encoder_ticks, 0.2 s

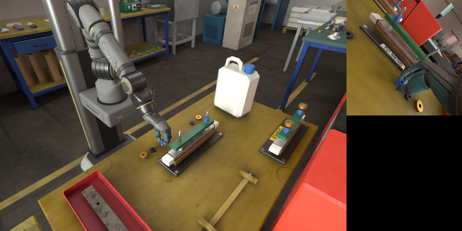R joints 60 18 50 119 -18 13 0, 499 -71 19, 0 0 -100, 100 1 0, 10, tips 12 28 105, 20 52 106, 6 49 106. Torso joints 364. Base. Camera 876 -404 497, -56 58 -59, 72 70 0
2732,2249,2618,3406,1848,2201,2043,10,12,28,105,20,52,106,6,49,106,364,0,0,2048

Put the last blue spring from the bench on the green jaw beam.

2732,2249,2618,3406,1848,2200,2044,0,13,44,100,19,44,104,5,44,103,364,0,0,2048
